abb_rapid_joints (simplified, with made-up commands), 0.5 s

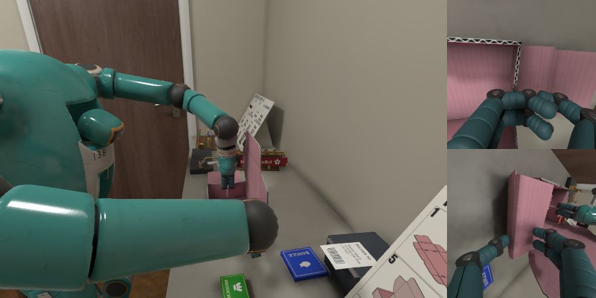R joints 61 65 -68 80 138 -49 -98, 520 -200 68, 13 77 -63, -17 64 75, 36, tips 0 -28 145, 12 26 146, -12 26 146. L joints 85 26 -81 73 77 -86 -25, 496 51 27, 1 17 -98, 1 98 17, 0, tips 0 31 129, 12 23 92, -12 23 90. Torso joints 481. Base. Camera 430 -646 425, 8 94 -33, 100 -9 -2
T_ROB_R: MoveAbsJ [60.8,65.3,-68.1,79.9,137.7,-49.3,-98.3], v10, fine, tool0;
T_ROB_R: g_MoveTo 36.3;
T_ROB_R: Set_thumb [0.0,-27.5,145.4];
T_ROB_R: Set_index [11.5,25.9,146.4];
T_ROB_R: Set_middle [-11.5,26.0,146.2];
T_ROB_L: MoveAbsJ [84.8,25.7,-80.7,73.3,77.4,-86.2,-24.6], v10, fine, tool0;
T_ROB_L: g_MoveTo 0.0;
T_ROB_L: Set_thumb [0.0,31.1,129.3];
T_ROB_L: Set_index [11.5,23.2,92.2];
T_ROB_L: Set_middle [-11.5,22.5,90.1];
Set_torso [481.1];
Set_base [0.0,0.0,0.0];

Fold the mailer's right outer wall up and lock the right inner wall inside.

T_ROB_R: MoveAbsJ [82.4,65.6,-89.0,93.5,110.5,-40.3,-60.4], v200, fine, tool0;
T_ROB_R: g_MoveTo 35.4;
T_ROB_R: Set_thumb [0.0,-27.2,145.3];
T_ROB_R: Set_index [11.5,25.7,146.4];
T_ROB_R: Set_middle [-11.5,25.8,146.2];
T_ROB_L: MoveAbsJ [84.3,25.2,-81.5,72.9,76.8,-85.8,-24.5], v30, fine, tool0;
T_ROB_L: Set_thumb [0.0,30.8,129.7];
T_ROB_L: Set_index [11.5,21.3,96.8];
T_ROB_L: Set_middle [-11.5,21.2,93.9];
Set_base [0.0,-0.1,0.0];
